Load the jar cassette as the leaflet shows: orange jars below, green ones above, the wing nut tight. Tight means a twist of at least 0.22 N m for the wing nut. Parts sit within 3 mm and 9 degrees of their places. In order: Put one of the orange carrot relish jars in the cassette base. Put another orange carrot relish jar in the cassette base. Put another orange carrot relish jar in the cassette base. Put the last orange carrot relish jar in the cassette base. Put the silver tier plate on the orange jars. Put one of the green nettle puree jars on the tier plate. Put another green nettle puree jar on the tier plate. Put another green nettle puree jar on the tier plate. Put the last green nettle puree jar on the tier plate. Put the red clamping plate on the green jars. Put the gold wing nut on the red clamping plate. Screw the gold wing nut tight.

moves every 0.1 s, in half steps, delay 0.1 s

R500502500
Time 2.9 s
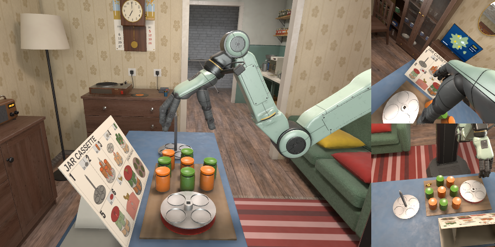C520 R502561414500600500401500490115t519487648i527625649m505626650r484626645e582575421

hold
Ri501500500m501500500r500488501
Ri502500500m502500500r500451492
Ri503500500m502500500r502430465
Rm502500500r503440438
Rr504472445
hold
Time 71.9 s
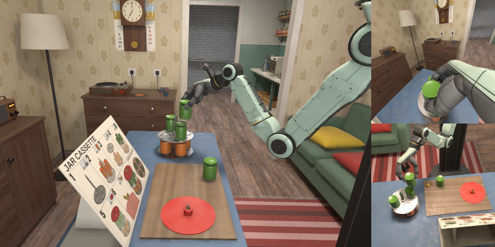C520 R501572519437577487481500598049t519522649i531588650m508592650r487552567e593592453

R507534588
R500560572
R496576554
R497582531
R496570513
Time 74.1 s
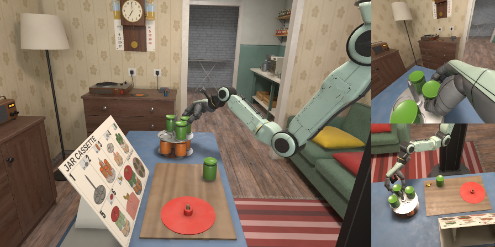C520 R502600540437577488481500598049t519522649i531588650m508592650r487552567e599593456

Rt502518496i499492498m500491498
R500500500t500499500i500499500m500499500
Ri500501500m500501500
hold
Rt500501500i500501500m500501500
Rt501500500i500501500m500501500
Rt500496500i500505500m500505500r500500501
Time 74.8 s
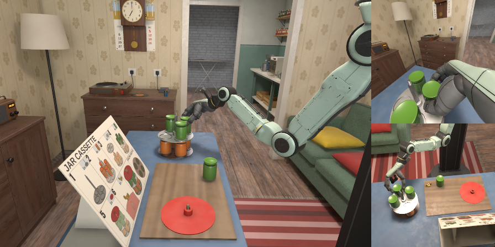C520 R502600540437577488481500598054t519519649i531590650m508594650r487552567e599593456

R500500500t501491500i500510500m500509500r500498505
R500498500t500493500m500507500r500498506
R500486500500498500500t500497500i500504500m500503500r500499506
R500468500500496497500m500498500r500499507
R500448497502490493500t500501500m500497500r500499506
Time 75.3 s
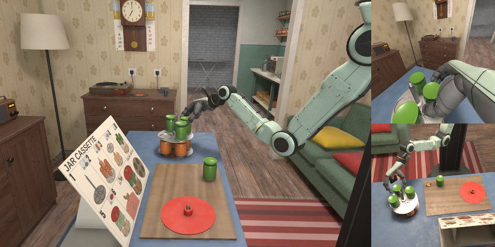C520 R502597540437577487480500598069t519512649i531599650m508602650r487550574e598592457

R502428493503480489500r500498505
R502418484504474485500r500499502
R503420475506470480500
R506430460506468480500
R509442449507468482500
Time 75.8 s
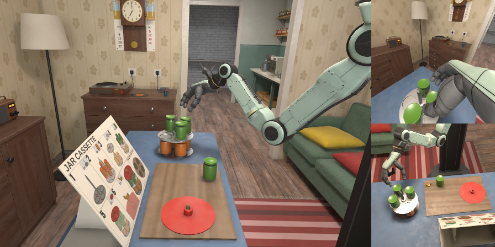C520 R504576534453586479458500591067t519513649i531599650m508599650r487548579e590583468

R512458438510468482500
R512472432510468482500
R512486429510468485500
R514498431510468485500
R515510430512468483500
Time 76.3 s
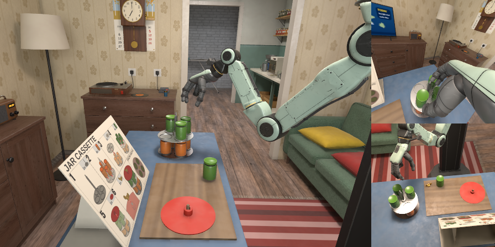C520 R508569516474594478433499574067t519513649i531599650m508599650r487548579e586582467

R514516431513468485500
R515524432514468486500
R517528434514470486500
R517532437514470489500
R515534438514468489500
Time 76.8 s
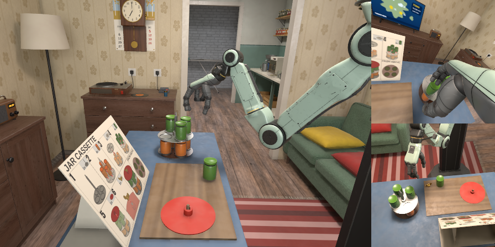C520 R513574500490599486416499555067t519513649i531599650m508599650r487548579e586586460

R518538438516468490500
R521540441517470492500
R522544442517470492500
R524546441517470492500
R525550442517470495500
